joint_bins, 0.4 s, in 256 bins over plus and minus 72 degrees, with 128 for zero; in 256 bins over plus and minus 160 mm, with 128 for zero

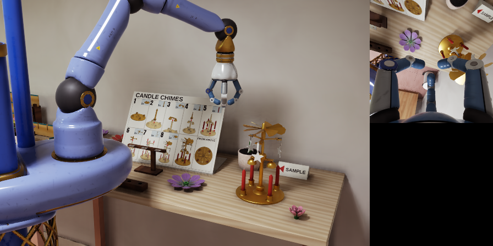R joints -19 30 -35 89 18 66 48, 549 -53 294, 1 0 -100, 38 -93 1, 29, tips 0 -23 132, 20 11 132, -20 11 133. Torso joints 585. Base. Camera -271 -1106 598, 51 82 -27, 85 -53 1

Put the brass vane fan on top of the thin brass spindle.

124 125 128 132 126 127 132 52 128 128 128 128 128 128 128 128 128 128 128 128 128
